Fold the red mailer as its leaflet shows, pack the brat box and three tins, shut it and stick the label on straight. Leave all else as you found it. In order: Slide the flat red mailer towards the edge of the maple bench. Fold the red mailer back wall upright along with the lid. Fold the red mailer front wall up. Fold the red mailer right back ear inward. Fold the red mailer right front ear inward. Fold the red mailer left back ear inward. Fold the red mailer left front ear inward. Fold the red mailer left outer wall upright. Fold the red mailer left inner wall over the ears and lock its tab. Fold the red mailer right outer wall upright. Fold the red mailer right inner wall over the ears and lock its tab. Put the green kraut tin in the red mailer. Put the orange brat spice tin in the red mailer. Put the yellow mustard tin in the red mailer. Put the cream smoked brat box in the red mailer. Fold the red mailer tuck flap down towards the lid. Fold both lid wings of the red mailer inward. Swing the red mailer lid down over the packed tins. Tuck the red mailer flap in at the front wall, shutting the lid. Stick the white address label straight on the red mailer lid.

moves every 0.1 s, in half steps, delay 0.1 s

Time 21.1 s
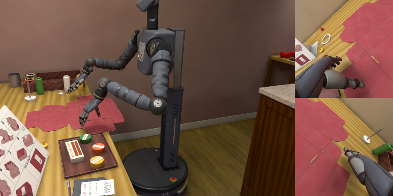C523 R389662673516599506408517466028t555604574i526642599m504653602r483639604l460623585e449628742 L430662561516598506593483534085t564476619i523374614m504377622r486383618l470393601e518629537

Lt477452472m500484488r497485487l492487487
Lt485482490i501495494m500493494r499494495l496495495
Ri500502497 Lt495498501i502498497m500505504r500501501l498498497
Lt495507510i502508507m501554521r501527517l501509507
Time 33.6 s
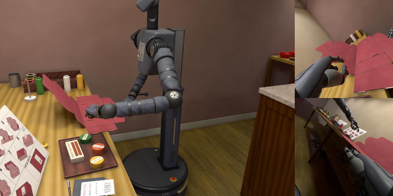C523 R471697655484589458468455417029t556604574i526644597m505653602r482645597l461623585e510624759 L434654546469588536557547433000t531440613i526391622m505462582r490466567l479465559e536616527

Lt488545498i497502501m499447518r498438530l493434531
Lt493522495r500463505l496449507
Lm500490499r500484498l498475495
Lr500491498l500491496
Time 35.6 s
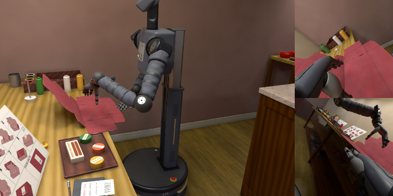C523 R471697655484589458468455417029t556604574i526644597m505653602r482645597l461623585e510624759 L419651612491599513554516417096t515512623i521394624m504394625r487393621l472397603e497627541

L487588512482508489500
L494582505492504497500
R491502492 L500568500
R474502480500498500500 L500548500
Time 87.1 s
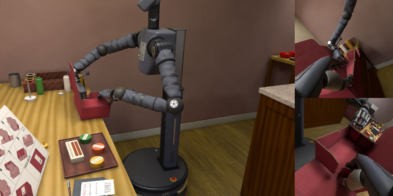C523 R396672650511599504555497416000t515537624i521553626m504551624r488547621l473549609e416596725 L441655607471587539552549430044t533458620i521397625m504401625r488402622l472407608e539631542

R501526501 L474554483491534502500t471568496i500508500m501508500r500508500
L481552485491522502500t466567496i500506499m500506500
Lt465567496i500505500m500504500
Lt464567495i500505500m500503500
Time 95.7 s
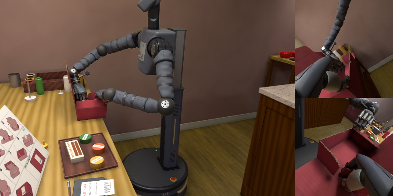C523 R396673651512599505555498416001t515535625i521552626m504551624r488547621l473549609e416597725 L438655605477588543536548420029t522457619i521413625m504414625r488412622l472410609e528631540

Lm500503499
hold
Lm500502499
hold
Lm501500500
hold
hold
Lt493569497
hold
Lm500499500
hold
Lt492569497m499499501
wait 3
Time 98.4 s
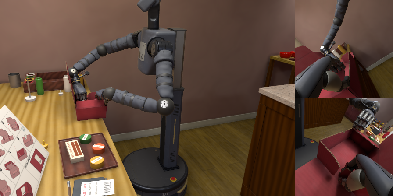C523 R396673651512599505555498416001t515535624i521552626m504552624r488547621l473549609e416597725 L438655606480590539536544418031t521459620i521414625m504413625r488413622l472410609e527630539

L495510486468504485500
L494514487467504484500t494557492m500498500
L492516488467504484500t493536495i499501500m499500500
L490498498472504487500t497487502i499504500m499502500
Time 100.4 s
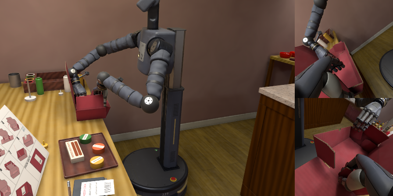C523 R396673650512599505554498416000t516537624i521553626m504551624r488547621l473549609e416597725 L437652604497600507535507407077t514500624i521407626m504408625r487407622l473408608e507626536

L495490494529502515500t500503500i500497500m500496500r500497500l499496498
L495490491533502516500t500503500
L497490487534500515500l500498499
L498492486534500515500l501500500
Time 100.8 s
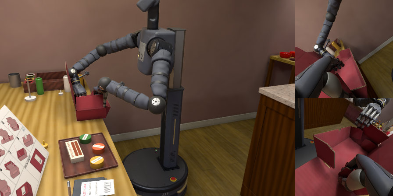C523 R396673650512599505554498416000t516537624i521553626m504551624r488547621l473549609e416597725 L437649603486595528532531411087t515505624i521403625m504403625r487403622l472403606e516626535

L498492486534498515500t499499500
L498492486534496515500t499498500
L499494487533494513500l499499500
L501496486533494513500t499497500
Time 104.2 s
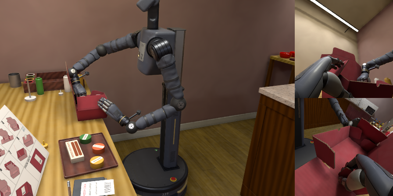C523 R396673650512599505554498416000t516537624i521553626m504551624r488547621l473549609e416596725 L442657600434510574541587526096t515510624i521397625m504397625r487396622l472397603e551646588

L478486509474504513500
L480492507471502507500t500491502i500504500m500503500r500503500l500504502
L484496503481502503500
L491500502i500501499r500501500
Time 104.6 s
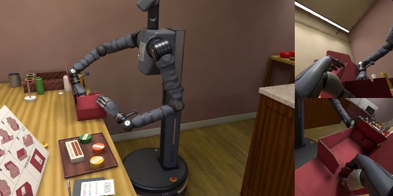C523 R396673650512599505554498416000t516537624i521553626m504551624r488547621l473549609e416596725 L439655601435518573535593508089t516506625i521404626m504399625r487403622l472403606e548646585

Lt499494501i500502500m500501500r500502500l500501501
Lt499494501m500501500
L494502502499498499500t499494501m500502500r500502500l500502501
L493504504495498491500t499494501i500502500e511496488
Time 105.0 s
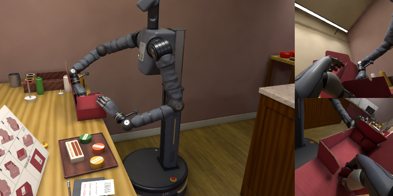C523 R396673650512599505554498416000t516537624i521553626m504551624r488547621l473549609e416597725 L439655601435519573535593507087t516504625i521404626m504401625r487405622l472405607e548646584

L491506505488498484500i500502500
L491508508481498482500i500502500r500501500
L491508508478496484500t499495500i500502500m500501500
L494508508475496484500r500501500l500501500
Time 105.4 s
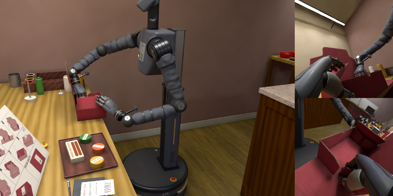C523 R396673650512599505554498416000t516537624i521553626m504551624r488547621l473549609e416597725 L438656603437534570545589497082t516500626i521406626m504402625r487406622l472405607e551645580

L494508508474496486500i500502500m500501500r500501500
L494508508475496487500t498498500i500503500m500502500r500502500l500501501
L494508505478496487500t498498500i500504500r500502500l500501501
L496506501488496492500m500502500r500502500
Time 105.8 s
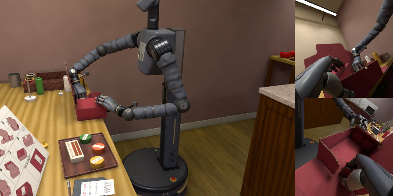C523 R396673650512599505554498416000t516537624i521553626m504551624r488547621l473549609e416597725 L438658604439552560554583483076t517497626i521407626m504404625r488408622l472407608e555642574

Lt498498500i499504501m500502500r500502500l500502501
Lr500502500
Li499504500l500501500
Lm500501500
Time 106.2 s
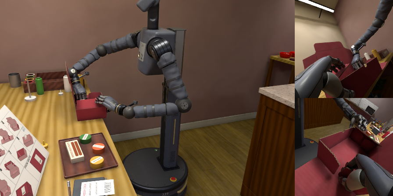C523 R396673650512599505554498416000t516537624i521553626m504551624r488547621l473549609e416597725 L438658604439555557556581481073t517495626i521408626m504406625r488410622l472409609e556641571

hold
Lt497498499i500503500m500501500r500501500
L496504501496500498500l500501500
L493506501488502495500t497497500m500501500r500502500l500501501e497488463
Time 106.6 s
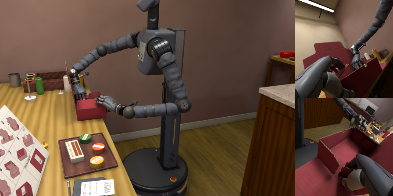C523 R396673650512599505554498416000t516537624i521553626m504551624r488547621l473549609e416597725 L438659604439555557556581481072t517495625i521409625m504407625r488411622l472409608e556641572

L492506499479502492500t497496500i500505500m500503500r500503500l500502501
L492508499475500490500i500506500l500503501
L492510499475500490500r500501500
L492510499477500489500t496498499i500506500m500503500r500501500l500503500
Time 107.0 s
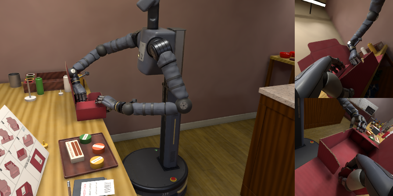C523 R396673650512599505554497416000t516537624i521553626m504551624r488547621l473549609e416596725 L437660604443567548560574469066t518491625i521412625m504409625r488413622l472412610e555637562

L493506498482500492500t495498499m500503500r500502500
L495504497489500496500t495498499i500506500m500504500l500503499
Lt495496500i500506500m500505500l500503500
Lt495496500i500506500l500503500
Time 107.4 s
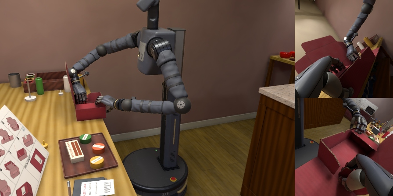C523 R396673650512599505554497416000t516537624i521554626m504551624r488547621l473549609e416597725 L437661604446574541564567462060t518489625i521415625m504412625r488414622l472416609e551632549

Lt495495500i500506500m500504500l500503500
Lt496495499m500504499r500501500
Lt496495499l500502500
Lt496495499i500504500m500503500l500502500
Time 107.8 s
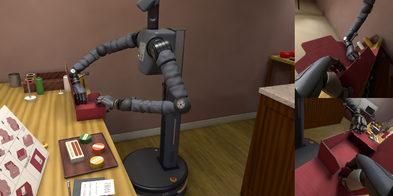C523 R396673650512599505554497416000t516537624i521554626m504551624r488547621l473549609e416597725 L437661604446574540564567462054t517487625i521419625m504416625r488415622l472420609e551632549

Lt496497500
Lt496498500i501502500
Lt497499500m500501500
Li500501500
L496500496495506494500t499499500
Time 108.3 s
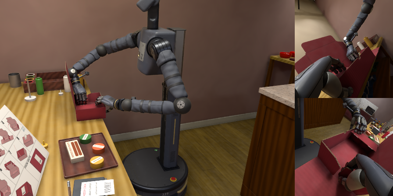C523 R396673650512599505554497416000t516537624i521554626m504551624r488547621l473549609e416597725 L437661604446574540564567462053t517487625i522420626m504417625r488416622l472422609e551632549

L495500491488512484500t500501500i499500500m500499500
L497500484481518479500t500502500i500498500m500498500r500498500l500498500
L500502482479520479500t499500500i500499500m499500500r500499500l500499500
L497506484480524483500t499501500i500499500m499500500r500498500l500498500
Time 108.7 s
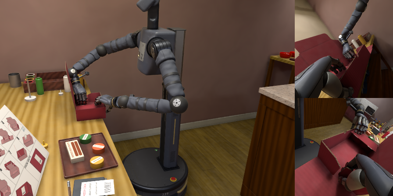C523 R396673650512599505554497416000t516537624i521554626m504551624r488547621l473549609e416597725 L437661602458583538566556449058t518488625i521417626m504413625r488415622l472421609e545627540

L492506485484530490500t499503500i500499500m500500499r500497500l500497500
L487508485489534496500t498513500i500489500m500491500r500489500l501488499
L482508489492538499500t495509500i500496500m500498501r500498500l500492500
L479506497494538500500t497507499i499493499m500495500r500498500l500492498
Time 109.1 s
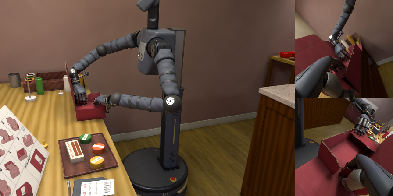C523 R396673650512599505554497416000t516537624i521553626m504551624r488547621l473549609e416597725 L436662599470588536554547430073t517496625i522409626m504407625r488407622l472411609e535624534

L477504501497538500500t499501499l500499500
L479504503497536500500t500499500i499500500m500499500r500503500
L479502503497532500500t500493501i500507501m500504500r500505500l500503501
L484502503499522499500
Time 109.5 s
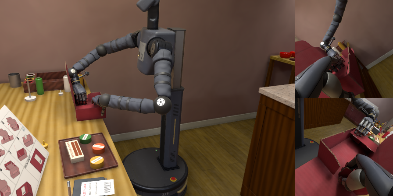C523 R396673650512599505554497416000t516537624i521553626m504551624r488547621l473549609e416597725 L433662599480589541532545417077t515498624i521406625m504405625r488410622l472409609e523626535

Lt500495500i500506500m500503500
L496504501500502500500t500497500i500505500m500502500r500502500l500501500
Lt500497500i500505500m500502500r500502500l500502500
Lt500503499i500501500m500502500r500499500
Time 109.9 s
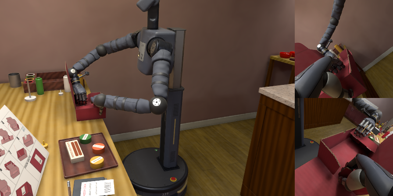C523 R396673650512599505554497416000t516537624i521553626m504551624r488547621l473549609e416596725 L432662599483589542526545415066t515491625i521411625m504409625r488414622l472412609e518627536

Lm500502500r500497500l500497499
L497504500499500499500t500498499m500505500r500505500l500504500
L496510498495502494500t500495500m500501500r500504500
L495516497492502491500t500494500r500504500l500506500
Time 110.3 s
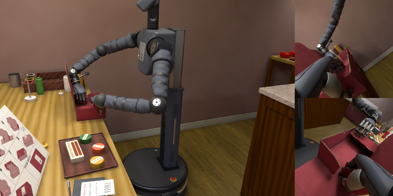C523 R396673650512599505554497416000t516537624i521553626m504551624r488547621l473549609e416597725 L432662599484589542526545415066t515492624i521411625m504411625r488416622l472415609e518627536

L494518500488502492500t500495500m500499500r500500499
L496518501483500493500t500494500i500504500m500502500r500501500l500497500
L497518503483500493500t500495500i500505500r500501500
L497516500483500493500t500495500i500506500m500504500l500499500
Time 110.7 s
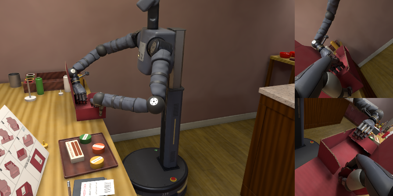C523 R396673650512599505554497416000t516537624i521553626m504551624r488547621l473549609e416597725 L432665599489594533528535410058t515485624i521413625m504412625r488416621l472416609e515626535

L499514499483500493500t500495500m500504500r500501500l500503500
L497512497485498495500t500495500i500505501m500504500l500504500
L497510497t500496500m500504500r500501500l500503500
L499508496496500498500t500496499i500505500m500504500l500503500
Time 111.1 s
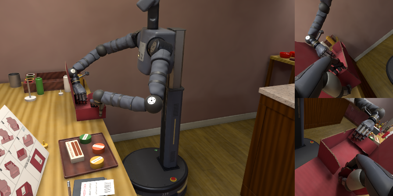C523 R396673650512599505554497416000t516537624i521553626m504551624r488547621l473549609e416597725 L432668598492597523529524407048t515480624i521417626m504416625r488417622l472419609e512625534

L500506494t500496499i500505499
L499502493503500500500i500505499m500503499r500501500l500503500
L501498492507500502500t500497500i500505500m500503500
L499498490507500502500m500503500
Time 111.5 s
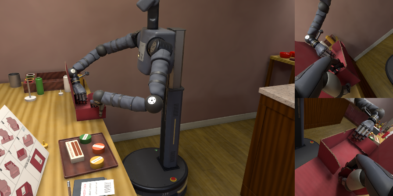C523 R396673650512599505554497416000t516537624i521554626m504551624r488547621l473549609e416597725 L432668597492597524529525408042t515476623i521419625m504419625r488418622l472422609e512625534

L499498490507500502500m500503500r500501500l500501500
L499498490507500502500t500499500i500506500m500504500l500502500
L499500490t500497499i500507499m500504499
L501502492503500500500t500496499i499507499m500505499r500501500
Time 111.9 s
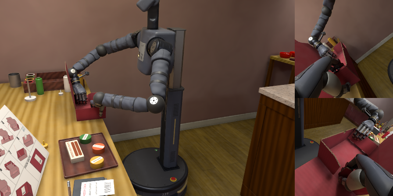C523 R396673650512599505554497416000t516537624i521554626m504551624r488547621l473549609e416597725 L433667596491595528529530409039t516474623i521420626m504420626r488419622l472424609e515625534

Lt500495499i499508499l500501500
Lt500495499m500504499r500502500
Lt500495499i500508499m500505499l500502500
Lt500495499i500509499m500505499r500502500
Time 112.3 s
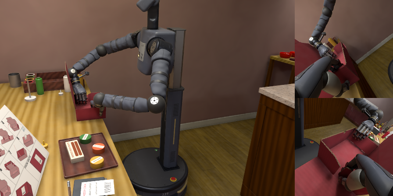C523 R396673650512599505554497416000t516537624i521554626m504551624r488547621l473549609e416597725 L433667595490595529528531409030t516468622i521423625m504423625r488420622l472425609e515625534

Lt500495499i500509499r500502500l500502500
Lt501493499i500509499m500505500r500502500l500502500
Lt501492498i500509499m500505500r500502500l501503500
Lt501491497i500509498m500505499r500502500
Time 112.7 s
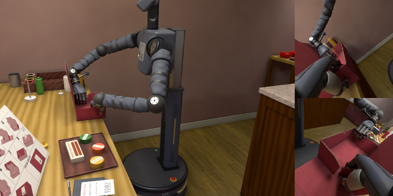C523 R396673650512599505554497416000t516537624i521554626m504551624r488547621l473549609e416597725 L433668595491595529529531409022t516465622i521428625m504427625r488423622l472428609e515625534

Lt501489497i500510498m500505499r500503500l500503500
Lt501488496i500510498m500505499l500503500
Lt501487496r500503499
Lt501486495i499511497m500505499r500503499l500501500
Lt501484494i499512497m500506499
Lt501483494i499513497r500502500
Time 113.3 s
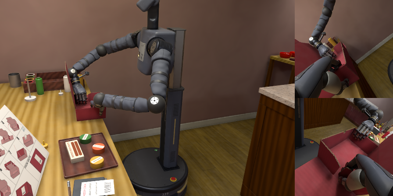C523 R396673650512599505554497416000t516537624i521553626m504551624r488547621l473549609e416596725 L433667595491595529528531409018t516463622i521431625m504430625r488428621l472430609e515625534

Lt502482493m500507498r500502500l501502500
Lt502480492i500514496r500502500
Lt502479491i500515496m500508498r500502500
hold
Lt502477490i499516495m501508497r500502500
L497500500t502476489i499517495m501509497r500503500
L497498497504500502500t503475488
L497498497508500503500t503474488i499518495
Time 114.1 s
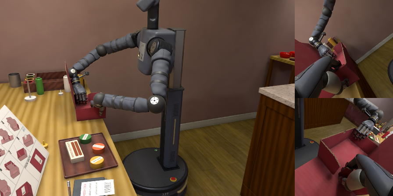C523 R396673650512599505554497416000t516537624i521553626m504551624r488547621l473549609e416596725 L433667595490595529528531409017t516463622i521431625m504431625r488430621l473431609e515625534

L497498497510500502500t503473487i499519494m500510497r500504499
L497496497510498502500
Lt503471486i500520494m500510497
Lt503471485i500519494m500510497r500503499l500502499
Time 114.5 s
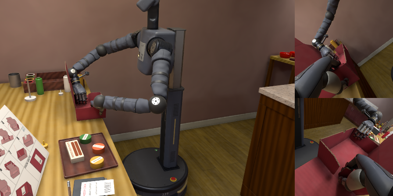C523 R396673650512599505554497416000t516537624i521553626m504551624r488547621l473549609e416597725 L433667595488593535528537411013t516461622i520434625m504433625r488432621l473431609e517625534

Lt503470484i499519494r500503500l500503499
Lt504469483i499519493m500509496r500503500
Lt504468482
Lt504467481i500519493m501509497r500503499l500503500
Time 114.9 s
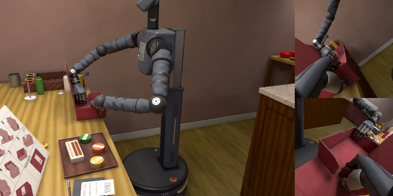C523 R396673650512599505554497416000t516537624i521553626m504551624r488547621l473549609e416597725 L433667594488593535528537411008t516460622i521437625m504436624r488434621l473432609e517625534

Lt504466480r500503499
R510522502501498499500 L507500499
R522522494501494499500 L524500494501496499500
R530522489501492499500 L536500492501494499500e542482481
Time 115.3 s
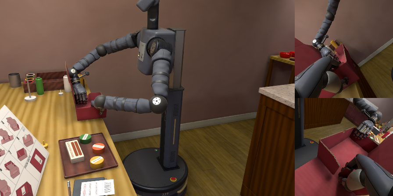C523 R397673649512599505555497416000t515537624i521553626m504551624r488547621l473549609e416596725 L435667594488593535528537411007t516459622i522437625m505436624r488435621l473432609e518625534

R532522488501492499500 L537502491500492500500t504466479i498521492m500510496l500504500
R526522493 L526502493
R514522501503498497500 L509500495
hold
